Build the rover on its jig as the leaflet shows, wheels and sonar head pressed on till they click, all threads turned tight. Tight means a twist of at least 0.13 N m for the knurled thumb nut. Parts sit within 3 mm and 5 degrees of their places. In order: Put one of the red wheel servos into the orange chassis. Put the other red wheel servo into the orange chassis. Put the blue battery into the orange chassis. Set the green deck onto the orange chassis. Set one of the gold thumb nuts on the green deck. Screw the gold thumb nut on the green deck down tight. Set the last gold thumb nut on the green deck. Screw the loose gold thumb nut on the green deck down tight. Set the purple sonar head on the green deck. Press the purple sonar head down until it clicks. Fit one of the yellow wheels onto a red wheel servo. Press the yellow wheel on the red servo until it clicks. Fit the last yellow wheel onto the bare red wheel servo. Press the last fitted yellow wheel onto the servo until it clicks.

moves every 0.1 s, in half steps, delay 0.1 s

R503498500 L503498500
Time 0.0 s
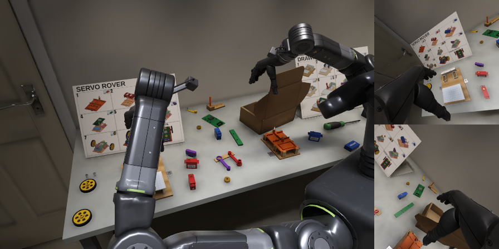C534 R569600460500600500448500585096t515488623i521606624m504606625r487607622l472604602e654584447 L470597386500600500552500415096t515512623i521394624m504394625r487393622l472396602e472595302

R501490496
R499478492
R496458485
R498442476
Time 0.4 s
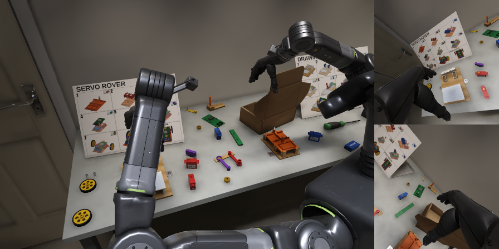C534 R569596459500600500448500585096t515488623i521606624m504606625r487607622l472604602e652582446 L470597386500600500552500415096t515512623i521394624m504394625r487393622l472396602e472595302

R507436460
R525444446e512454474
R551466439e550454467
R574492438e575472471 L504496498
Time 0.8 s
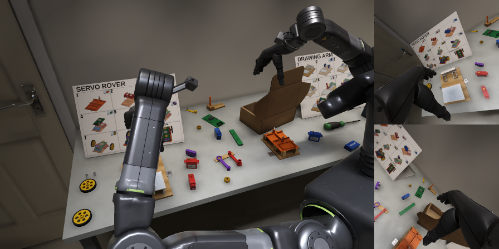C534 R573585449500600500448500585096t515488623i521606624m504606625r487607622l472604602e655574441 L469597386500600500552500415096t515512623i521394624m504394625r487393622l472396602e472595302

R588522454500502500500e584506486
R591544476e585534497
R592564502497504500500e590556500
R593576520497504500500e595570497
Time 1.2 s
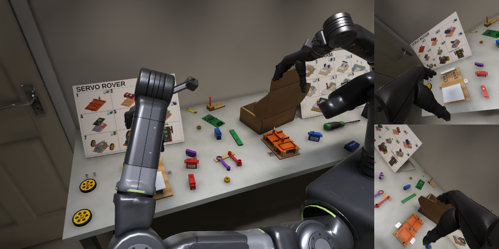C534 R591593444500600500449499586096t515488623i521606624m504606625r487607622l472604602e673579439 L470597386500600500552500415096t515512623i521394624m504394625r487393622l472396602e472595302

R589584528498504499500e594576491
R584586528500504500500e589576482
R569594525500504500500e577574478
R550600523
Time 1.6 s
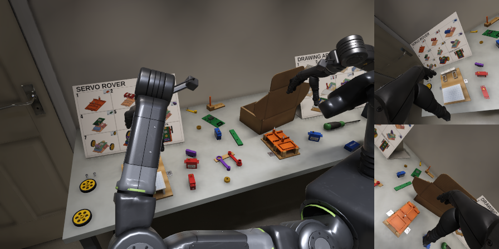C534 R607612449499600500452500588096t515488623i521606624m504606625r487607622l472604602e692594436 L470597386500600500552500415096t515512623i521394624m504394625r487393622l472396602e472595302

R526608519
R507618518
R496618515
R494610515
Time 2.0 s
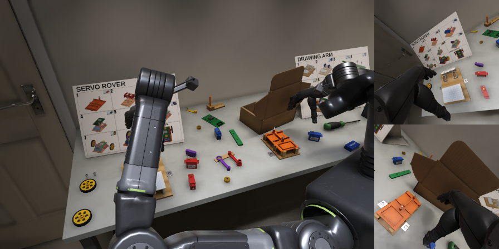C534 R610635453500600500452500588096t515488623i521606624m504606625r487607622l472604602e699606434 L470597386500600500552500415096t515512623i521394624m504394625r487393622l472396602e472595302

R491594516
R490574517
R490552520
R490532520
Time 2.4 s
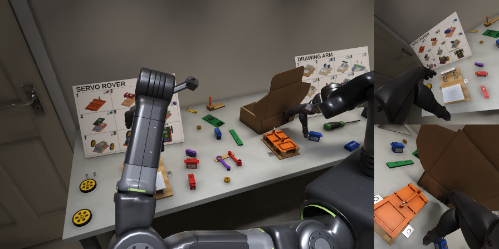C534 R608651457500600500452500588096t515488623i521606624m504606625r487607622l472604602e699611434 L470597386500600500552500415096t515512623i521394624m504394625r487393622l472396602e472595302

R492516517
R493504512
R496498509
R497496508
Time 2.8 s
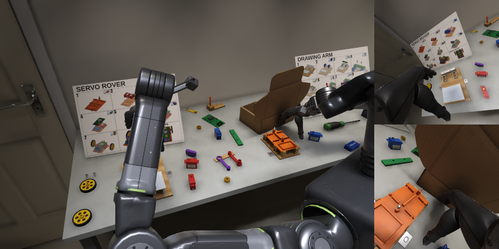C534 R606654460500600500452500588096t515488623i521606624m504606625r487607622l472604602e698612436 L470597386500600500552500415096t515512623i521394624m504394625r487393622l472396602e472595302

hold
R500498500
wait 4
R501496498
hold
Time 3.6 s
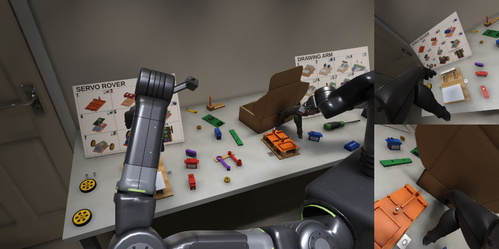C534 R606654461500600500452500588096t515488623i521606624m504606625r487607622l472604602e697612436 L470597386500600500552500415096t515512623i521394624m504394625r487393622l472396602e472595302

hold
hold
R500498503
R497498508
R492498514
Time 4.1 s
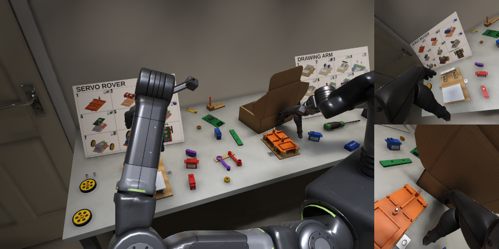C534 R605654462500600500452500588096t515488623i521606624m504606625r487607622l472604602e697611436 L470597386500600500552500415096t515512623i521394624m504394625r487393622l472396602e472595302

R491498518
R490498520
R490498520
R491496516
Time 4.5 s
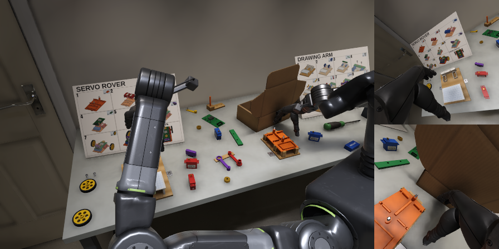C534 R603654466500600500452500588096t515488623i521606624m504606625r487607622l472604602e694611438 L470597386500600500552500415096t515512623i521394624m504394625r487393622l472396602e472595302

R493496512
R497498508
hold
R501498498
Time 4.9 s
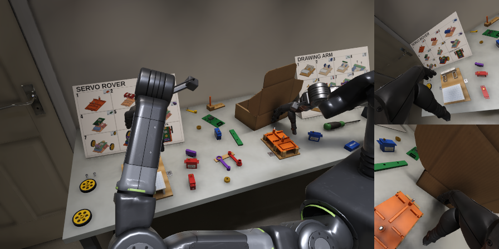C534 R602653468500600500452500588096t515488623i521606624m504606625r487607622l472604602e693611439 L470597386500600500552500415096t515512623i521394624m504394625r487393622l472396602e472595302

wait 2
R506492492
R509484484e508488493
R514464475
R517442468
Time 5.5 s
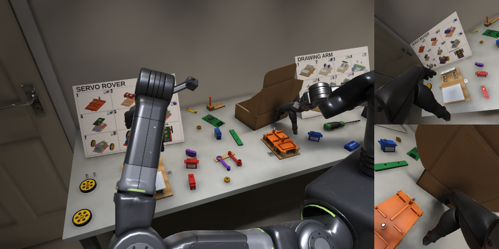C534 R603652466500600500452500588096t515488623i521606624m504606625r487607622l472604602e695609438 L470597386500600500552500415096t515512623i521394624m504394625r487393622l472396602e472596302

R521422463
R519418464
R516430472
R509452482
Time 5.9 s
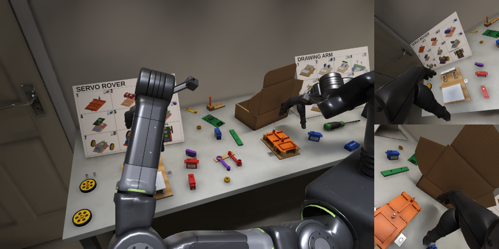C534 R607637459499600500452500588096t515488623i521606624m504606625r487607622l472604602e697606436 L470597386500600500552500415096t515512623i521394624m504394625r487393622l472396602e472595302

R504476491
R502490497
hold
R501498498
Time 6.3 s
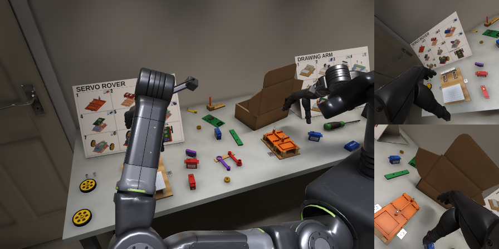C534 R608632458500600500452500588096t515488623i521606624m504606625r487607622l472604602e696605436 L470597386500600500552500415096t515512623i521394624m504394625r487393622l472396602e472596302

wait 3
R501494498 L502494497
R502484497e497494500 L504482495e498496506
R502470497502500501500e497486500 L504468495502500501500e498488509
R502458497e498474496 L504456495e501476508
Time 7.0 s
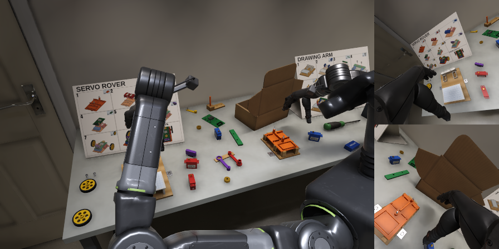C534 R608630457500600500452500588096t515488623i521606624m504606625r487607622l472604602e696604435 L470595385500600500552500415096t515512623i521394624m504394625r487393622l472396602e472594303

R504452495e495466496 L504452495e504466508
R502442497e494464498 L502442497e505462514
R501450498e494466498 L501450498e504466511
R500456500e495466496 L500456500e504468508
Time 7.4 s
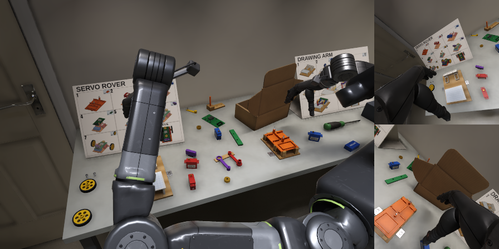C534 R608620457499600500452499588096t515488623i521606624m504606625r487607622l472604602e695597435 L470584385500600501552501415096t515512623i521394624m504394625r487393622l472396602e473587306

R500458500e498462493 L500458500e506462502
R501452498e498458493 L501452498502500501500e507458500
R501454498e498460493 L504454498e506460502
R501456498e498462493 L501456498e506462502
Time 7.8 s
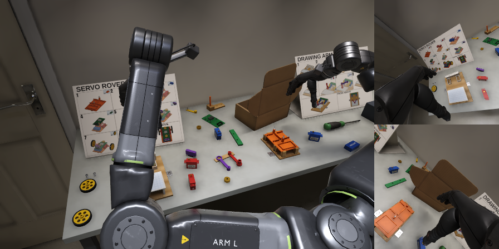C534 R608611457499600500452499588096t515488623i521606624m504606625r487607622l472604602e695589434 L470575385500600501552501415096t515512623i521394624m504394625r487393622l472396602e474579306

R500456500e499458494 L500456500e505458504
R501458498e499462494 L500458500e505462504
R501460498e498464496 L500460500e504462505
R500456500e498464496 L500456500e505462506
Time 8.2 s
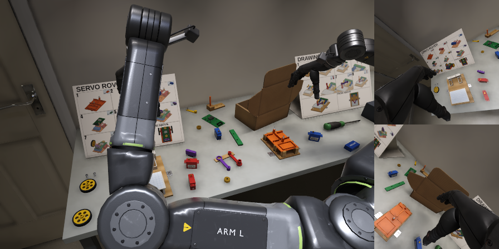C534 R608603457499600500452500588096t515488623i521606624m504606625r487607622l472604602e694581432 L470567385499600501552501415096t515512623i521394624m504394625r487393622l472396602e476571307

R500458500e498464496 L500458500e505464506
R503460500e498466496 L503462500e502466507
R503460500e498464496 L503460500498500499500e504464508
R500460500e497464498 L500460500e504466508
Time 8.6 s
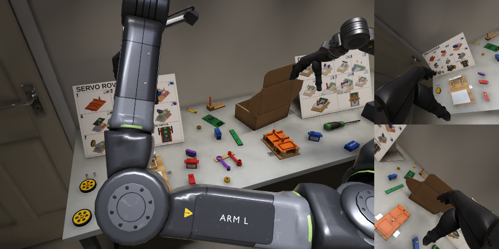C534 R608594457499600500452500588096t515488623i521606624m504606625r487607622l472604602e694573432 L470559385500600501552501415096t515512623i521394624m504394625r487393622l472396602e477564308

R500466500e496470499 L500464500e501470508
R500470500e496474499 L500468500e501474508
R500472500e497474498 L500472500e502478507
R501480498e497482498 L500482500e501490508
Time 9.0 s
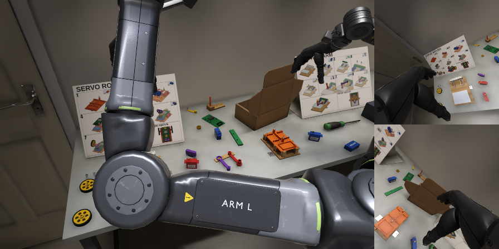C534 R608588457499600500452500588096t515488623i521606624m504606625r487607622l472604602e693568431 L470552386500600500552500415096t515512623i521394624m504394625r487393622l472396602e477559310

R501492498e498494499 L500492500e498500509
Re497502500
L501500498
hold
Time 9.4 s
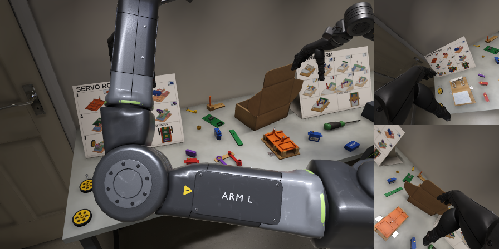C534 R608587458499600500452500588096t515488623i521606624m504606625r487607622l472604602e693567431 L470551386500600500552500415096t515512623i521394624m504394625r487393622l472396602e477559311

hold
hold
Li499500500m500504500
Li498500500m500524497r500516501l500505502
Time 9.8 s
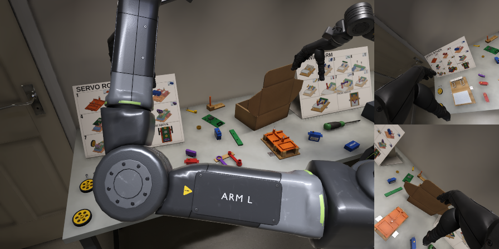C534 R608586458499600500452499588096t515488623i521606624m504606625r487607622l472604602e693567431 L470551386500600500552500415096t515512623i521394624m504395625r487393622l472396602e477559311

Li496500500m501550480r500543492l502529507
Li495500500m502554456r502562465l506558491
Lm502533457r503547448l507558463
Lm501512475l505531455
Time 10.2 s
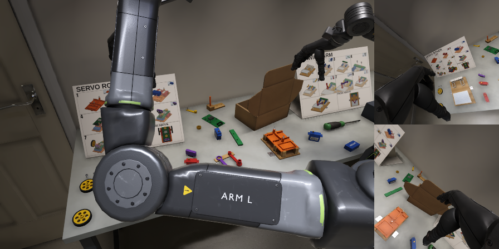C534 R608586458499600500452499588096t515488623i521606624m504606625r487607622l472604602e693567431 L470551386500600500552500415073t515512623i516395624m506454585r489457589l478455593e477559311

Lm500503493l501507468
Lm500501495l500500490
Lt500499501i500502501r500499496l500500495
L507508500498502503500t500493501i500507501r500499496e500500490
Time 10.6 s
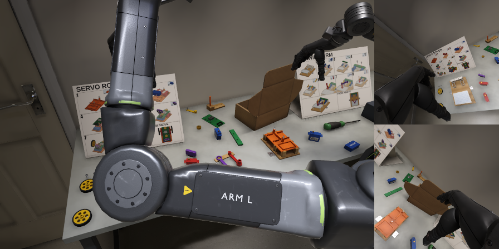C534 R608586458499600500452499588096t515488623i521606624m504606625r487607622l472604602e693567431 L470551386500600500552500415071t515512623i515397625m506456575r490460569l479462562e477559311

L513524502495504506500t500489501i500512501l500499498e499496482
L524550505493506512500t500486501i500512500
L537574508492508517500i500511500
L546598512490510520500i500504500
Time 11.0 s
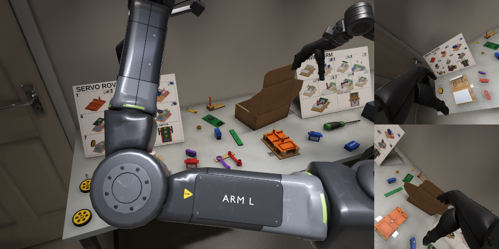C534 R608586457499600500452499588096t515488623i521606624m504606625r487607622l472604602e693567431 L474561387492600496549500413048t515497626i515412626m506456575r490460566l479461560e477561307

L550610513488512523500t500497498i500504500
L552614514488514526500t500501500
L554614515489514527500t500488500i501516499m500500498r500500498l500500498
L555618514489514527500t500496500i500501500m500500499r499500500l501500500e501536508
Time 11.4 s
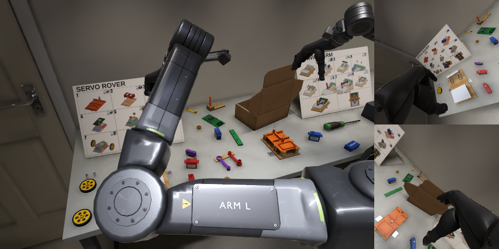C534 R608586458499600500452499588096t515488623i521606624m504606625r487607622l472604602e693567431 L483584390474596489541501409041t515494625i516419626m506456574r490460566l479461559e477570307

L553616513489514527500m500500501
L553616513489514527500t500502500m500500501r500500501l500500501
L552616514489514527500
L552618514489514527500
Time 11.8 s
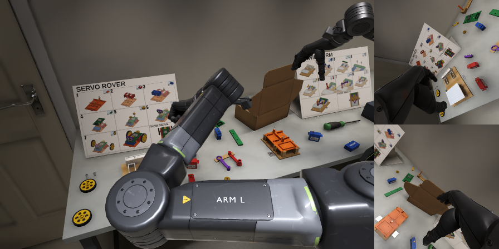C534 R608586458499600500452499588096t515488623i521606624m504606625r487607622l472604602e693567431 L493608393455588486531501405040t515491625i515416626m506456574r490460566l479461560e478578313

L552618514492514527500
L553618513492514527500e525558549
L552616511494512528500e529558552
L546606509495512526500e532556547
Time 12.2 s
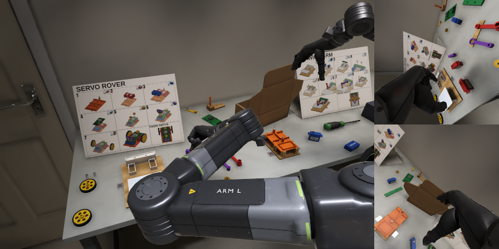C534 R608586458499600500452499588096t515488623i521606624m504606625r487607622l472604602e693567431 L503632396437576486522500402040t515491625i515416626m506456574r490460566l478461560e483590323

R501498498498500499500 L538594509496510522500e533560533
L526572505496508515500e528550519
L516552502498504509500
L506530499
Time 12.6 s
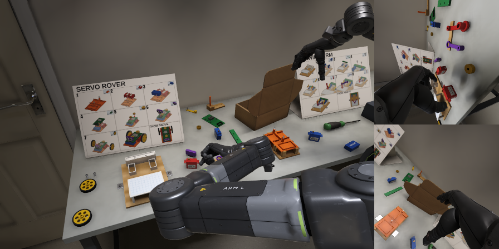C534 R608586458500600500452500588096t515488623i521606624m504606625r487607622l472604602e693567431 L509648398428568487517499401040t515491625i515416626m506456574r490460566l478461560e489601328

L501512498
L500504497
L498500499500502500500
hold
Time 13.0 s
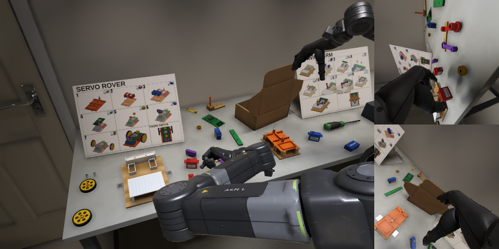C534 R608586458500600500452500588096t515488623i521606624m504606625r487607622l472604602e693567431 L509650398428568488516500401040t515491625i515416626m506456574r490460566l478461560e489602328

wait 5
L500498497
L501496496
hold
hold
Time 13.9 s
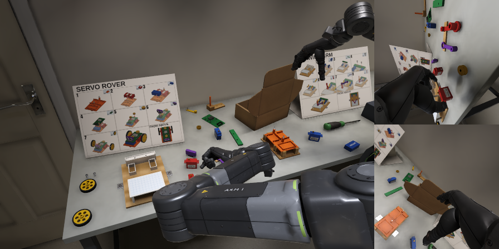C534 R608586458500600500452500588096t515488623i521606624m504606625r487607622l472604602e693567431 L509650398427568488516500401040t515491625i515416626m506456574r490460566l478461560e489602328

hold
L490504497
L481512496
L470522493501502498500
L463528492
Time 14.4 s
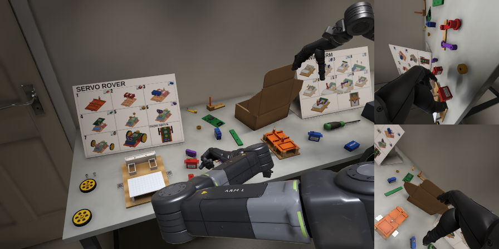C534 R608586458500600500452500588096t515488623i521606624m504606625r487607622l472604602e693567431 L507651397427568488516500401040t515491625i515416626m506456574r490460566l478461560e488601325

L462530491
L468528493500502500500
L478518496
L487510498
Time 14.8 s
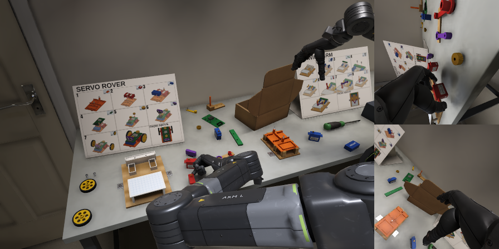C534 R608586458500600500452500588096t515488623i521606624m504606625r487607622l472604602e693567431 L500657396428568489515500401040t515491625i515416626m506456574r490460566l478461560e487601321

hold
hold
R500498497
Lt500495500i500505500
hold
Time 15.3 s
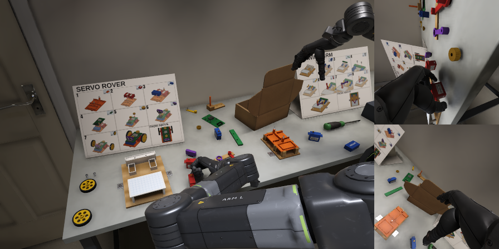C534 R608586458500600500452500588096t515488623i521606624m504606625r487607622l472604602e693567431 L499658396428568489514500401040t515491625i515416626m506456574r490460566l478461560e487602320

Li500505500
Lt500497500i500505500
Lt500497500i500505500
Lt500497500i500505500
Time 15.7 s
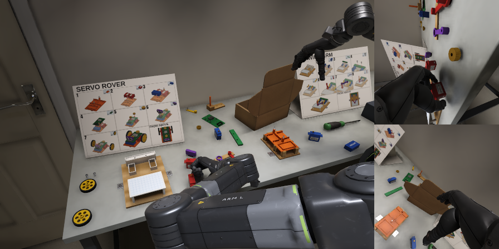C534 R608586458500600500452500588096t515488623i521606624m504606625r487607622l472604602e693567431 L499658396428568489514500401031t515486625i515423626m506456574r490460566l478461560e487602320

Lt500496500i500505500
Lt500495500i500506500
Lt500495500i500506500
Lt500499500i500501500
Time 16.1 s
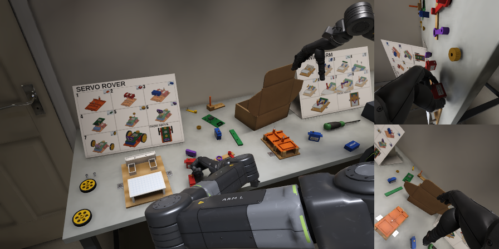C534 R608586458500600500452500588096t515488623i521606624m504606625r487607622l472604602e693567431 L499658396428568489514500401025t515482625i515428626m506456574r490460566l478461560e487602320

Lt500493498i500507498m500500499r500500499l500500499
Lt500487497i501513496m500500497r500500497l501500497
Lt501482496i502518495
Lm500500497r500500497l501499497
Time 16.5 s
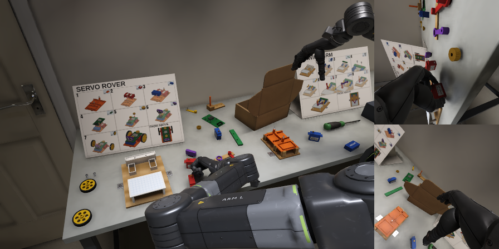C534 R608586458500600500452500588096t515488623i521606624m504606625r487607622l472604602e693567431 L499658396428568489514500401023t515481624i515430625m506456572r490460564l479461558e487602320

Lt501482497m500500497r500500497l501499497
Lm500500497r500500497
Lt501485497i502514497m500500497r500500497l500500498
Lt501491498i501509498m500500497r500500497l500500498
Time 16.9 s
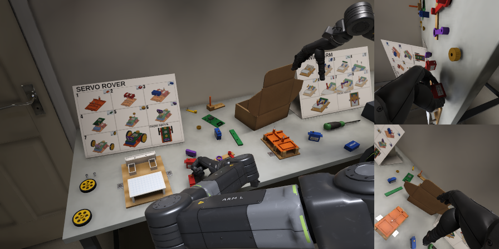C534 R608586458500600500452500588096t515488623i521606624m504606625r487607622l472604602e693567431 L499658396428568489514500401022t515480624i515430625m506456568r490460560l479460554e487602320

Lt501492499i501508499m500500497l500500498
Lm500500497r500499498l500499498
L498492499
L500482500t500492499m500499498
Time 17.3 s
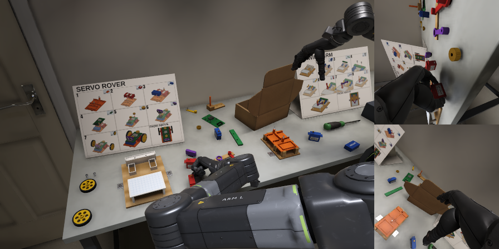C534 R608586458500600500452500588096t515488623i521606624m504606625r487607622l472604602e693567431 L499658396428568489514500401023t515481624i515430626m506456565r490459558l479459552e487601320

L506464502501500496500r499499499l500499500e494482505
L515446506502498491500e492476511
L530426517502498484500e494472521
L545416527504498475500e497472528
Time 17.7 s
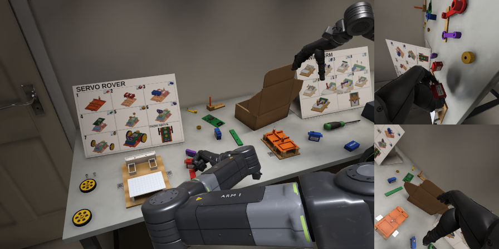C534 R608586458500600500452500588096t515488623i521606624m504606625r487607622l472604602e693567431 L502648398432573490515500401024t515481624i515430626m506455563r490458557l478458552e485597322

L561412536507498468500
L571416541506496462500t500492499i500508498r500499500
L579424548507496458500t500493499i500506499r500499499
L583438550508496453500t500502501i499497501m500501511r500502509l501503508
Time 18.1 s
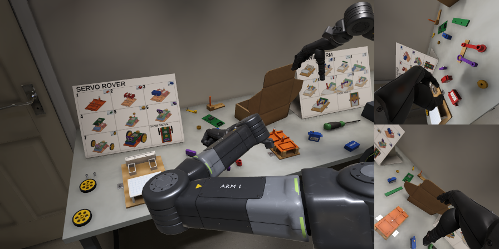C534 R608586458500600500452500588096t515488623i521606624m504606625r487607622l472604602e693567431 L516632407453588492517500401009t515471623i516440624m506455563r490458557l478458552e487593331

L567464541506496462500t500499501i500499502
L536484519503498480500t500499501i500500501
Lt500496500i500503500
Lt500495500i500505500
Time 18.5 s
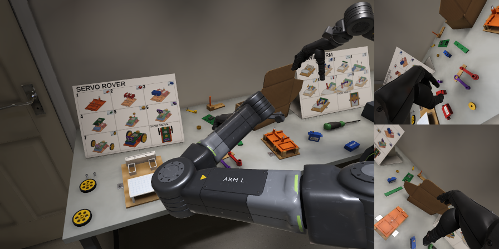C534 R608586458500600500452500588096t515488623i521606624m504606625r487607622l472604602e693567431 L526628412469595494519500402007t515470624i516439625m506456574r490460566l479461560e490594336

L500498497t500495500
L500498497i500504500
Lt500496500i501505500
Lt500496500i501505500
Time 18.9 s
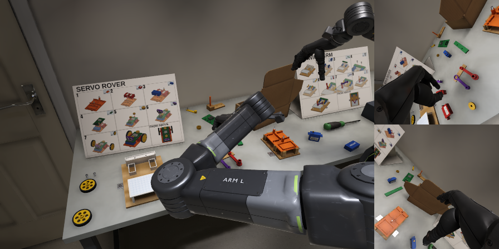C534 R608586458500600500452500588096t515488623i521606624m504606625r487607622l472604602e693567431 L526628412469595494519500402000t516465624i516444626m506456574r490460566l479461560e490594336

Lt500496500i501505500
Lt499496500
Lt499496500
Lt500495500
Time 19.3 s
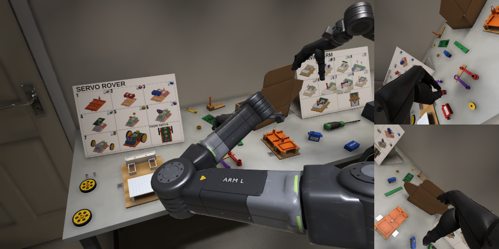C534 R608586458500600500452500588096t515488623i521606624m504606625r487607622l472604602e693567431 L526628412469595494519500402000t515461625i517448626m506456574r490460566l479461560e490594336

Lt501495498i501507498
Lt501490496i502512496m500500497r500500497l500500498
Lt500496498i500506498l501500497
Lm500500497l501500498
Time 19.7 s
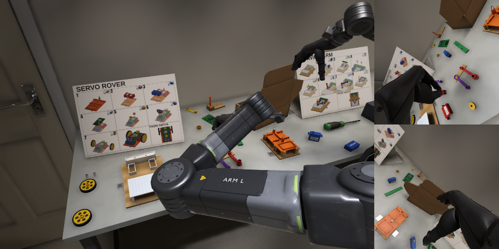C534 R608586458500600500452500588096t515488623i521606624m504606625r487607622l472604602e693567431 L526628412469595494519500402000t515460624i517450625m506456572r490460564l479461558e490594336

L492502494500498497500t500501499i499498500m500500499
L483508490500498493500t500515501i499483503m500500501r500500501l500500501
L463520482504494485500t500527500i498468501m500500503r500500502
L445532473506492479500t500527500m500500503l500500502
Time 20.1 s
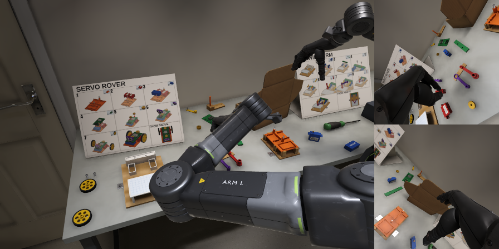C534 R608586458500600499452500588096t515488623i521606624m504606625r487607622l472604602e693567431 L523630411474596494521500402013t515474625i516436628m506456572r490460564l479461558e488595331

L428544466506490475500i499478497r500500502
L419550461509488472500i500491498
L424550465509488472500t500502500r500499501
L437546470508490476500
